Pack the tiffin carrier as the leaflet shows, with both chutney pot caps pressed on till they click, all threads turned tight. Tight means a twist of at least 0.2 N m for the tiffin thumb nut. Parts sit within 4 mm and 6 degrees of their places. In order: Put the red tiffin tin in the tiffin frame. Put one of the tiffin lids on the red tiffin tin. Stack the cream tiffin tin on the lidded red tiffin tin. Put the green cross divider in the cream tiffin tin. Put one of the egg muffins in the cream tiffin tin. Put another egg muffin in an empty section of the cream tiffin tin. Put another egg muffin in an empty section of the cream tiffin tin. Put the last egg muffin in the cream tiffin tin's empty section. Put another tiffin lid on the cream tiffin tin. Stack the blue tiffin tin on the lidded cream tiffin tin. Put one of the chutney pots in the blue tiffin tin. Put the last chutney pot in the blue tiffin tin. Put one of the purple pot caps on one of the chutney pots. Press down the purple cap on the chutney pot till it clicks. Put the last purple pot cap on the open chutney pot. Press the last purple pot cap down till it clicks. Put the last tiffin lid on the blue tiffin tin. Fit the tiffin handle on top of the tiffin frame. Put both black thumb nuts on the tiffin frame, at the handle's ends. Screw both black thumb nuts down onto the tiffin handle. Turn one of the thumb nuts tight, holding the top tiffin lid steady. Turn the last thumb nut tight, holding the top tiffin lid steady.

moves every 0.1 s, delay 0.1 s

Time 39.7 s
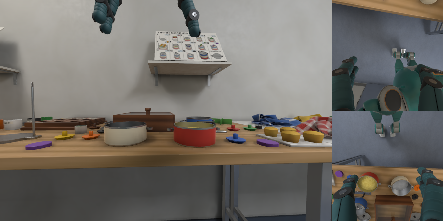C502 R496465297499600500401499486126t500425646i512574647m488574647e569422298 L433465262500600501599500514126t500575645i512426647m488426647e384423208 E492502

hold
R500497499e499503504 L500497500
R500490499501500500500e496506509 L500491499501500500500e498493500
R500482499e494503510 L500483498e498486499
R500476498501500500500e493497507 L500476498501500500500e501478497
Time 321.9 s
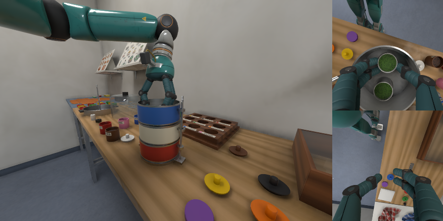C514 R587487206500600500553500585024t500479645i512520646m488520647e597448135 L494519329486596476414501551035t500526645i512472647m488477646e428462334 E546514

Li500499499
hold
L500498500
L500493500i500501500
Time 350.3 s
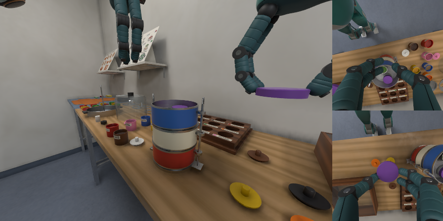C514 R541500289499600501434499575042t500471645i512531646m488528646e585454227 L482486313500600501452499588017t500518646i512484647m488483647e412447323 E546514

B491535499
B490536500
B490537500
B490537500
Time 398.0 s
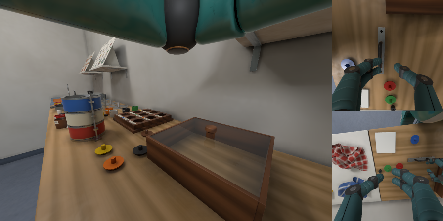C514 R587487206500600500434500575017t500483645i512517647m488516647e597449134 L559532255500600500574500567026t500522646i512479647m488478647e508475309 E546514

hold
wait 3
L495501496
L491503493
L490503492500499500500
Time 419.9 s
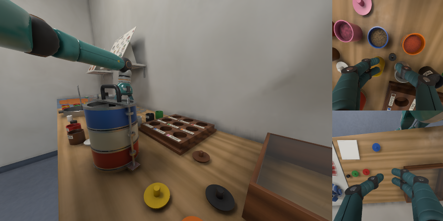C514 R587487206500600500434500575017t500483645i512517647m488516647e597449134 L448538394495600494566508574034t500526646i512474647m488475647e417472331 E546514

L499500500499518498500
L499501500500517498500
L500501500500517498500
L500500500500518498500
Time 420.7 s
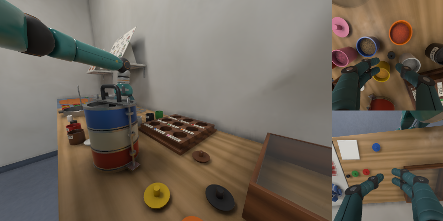C514 R587487205500600500434500575017t500483645i512517647m488516647e597449134 L448538394497600496596504529034t500526646i512474647m488475647e415472331 E546514

L500502501500518498500
L501503501500518498500
L501503501500517499500
L501503500500517499500
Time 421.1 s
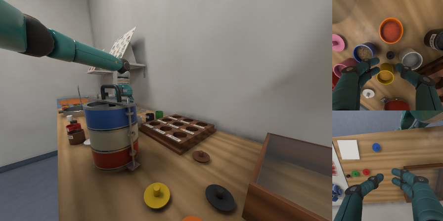C514 R587487205500600500434500575017t500483645i512517647m488516647e597449134 L448539395498600497600502501034t500526646i512474647m488475647e415472330 E546514

L501503500500518499500
L501503501501518499500
L501503501501518499500
L501503501500518499500
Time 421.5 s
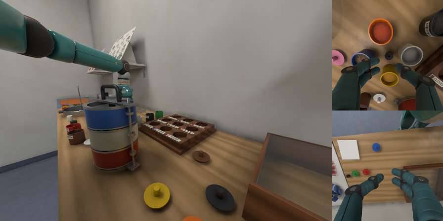C514 R587487205500600500434500575017t500483645i512517647m488516647e597449134 L448541395499600499597501474034t500526646i512474647m488475647e414473330 E546514

L502504501500518499500
L502505501501517499500
L501504501501517499500
L501503501500515500500
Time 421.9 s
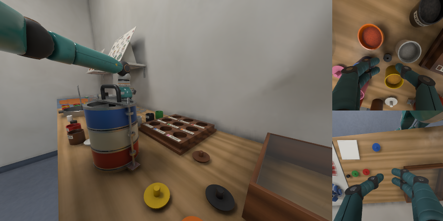C514 R587487206500600500434500575017t500483645i512517647m488516647e597449134 L449542395500600500586500449034t500526646i512474647m488475647e414474330 E546514

L501503501500512500500
L501502501500508500500
L501501501500505500500
hold
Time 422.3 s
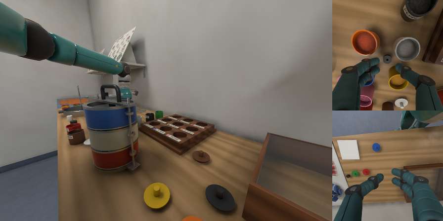C514 R587487206500600500434500575017t500483645i512517647m488516647e597449134 L449544396500600500575500434034t500526646i512474647m488475647e415474330 E546514

L500500500
hold
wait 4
L502501498
L504503497500501499500
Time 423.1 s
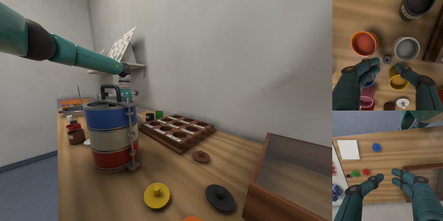C514 R587487206500600500434500575017t500483645i512517647m488516647e597449134 L450544396500600500574500433034t500526646i512474647m488475647e415475331 E546514

L504508498
L502512499500500500500
L500513499
L499509500
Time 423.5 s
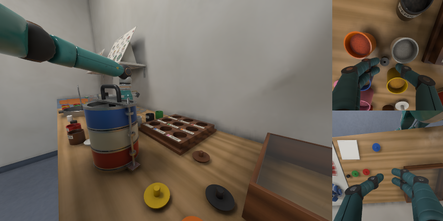C514 R587487206500600500434500575017t500483645i512517647m488516647e597449134 L451547395500600500573500432034t500526646i512474647m488475647e415476331 E546514

L498505502
L497502503
L498503502
L498505501
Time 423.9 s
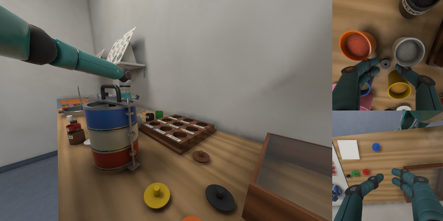C514 R587487205500600500434500575017t500483645i512517647m488516647e597449134 L450549396500600500574500432034t500526646i512475647m488475647e415477331 E546514

L499507501i500500499
L500507501
L501507501
L501506501
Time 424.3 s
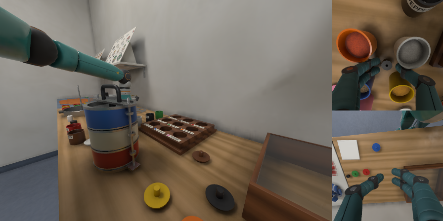C514 R587487205500600500434500575017t500483645i512517647m488516647e597449134 L450552396500600501574500433033t500526646i512476646m488475647e416478331 E546514

L501504501i500498500
hold
Li500498501
L501501500
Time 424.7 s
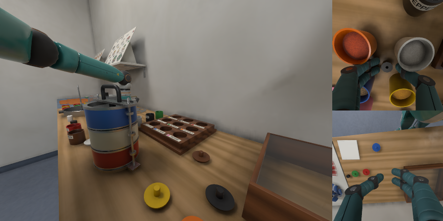C514 R587487205500600500434500575017t500483645i512517647m488516647e597449134 L450553396500600501574500433034t500526646i512475646m488475647e416479331 E546514

hold
Lt500496500i500503500m500505500
Lt500495500i500505500m500506500
Lt500495500i500505500m500506500
Lt500495500i500505500m500506500
Lt500495500i500506500m500506500
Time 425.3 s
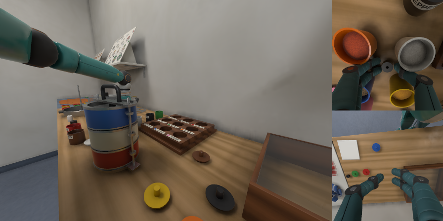C514 R587487206500600500434500575017t500483645i512517647m488516647e597449134 L449553396500600501574500433026t500522646i512477647m488480647e416479331 E546514

Lt500495500i500506500m500506500
Lt500500499i500506500m500501500
Lt500501500i500506500m500500499
Lt500495498i500502499m500505498
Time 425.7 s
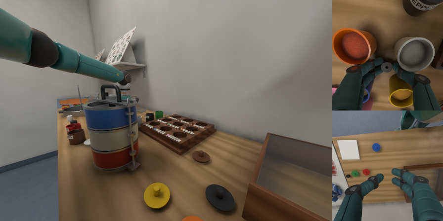C514 R587487205500600500434500575017t500483645i512517647m488516647e597449134 L450553396500600501574500433019t500519646i512483647m488483648e416479331 E546514

Lt500491498i500502499m500507498
hold
Li500503498
hold
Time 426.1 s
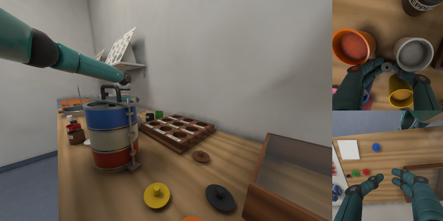C514 R587487205500600500434500575017t500483645i512517647m488516647e597449134 L450553396500600500574500432018t500518646i512484647m488484647e416479331 E546514

Lt500495498i500502499m500505498
Lt500494498m500506498
Li500503499
L500495501t500493498
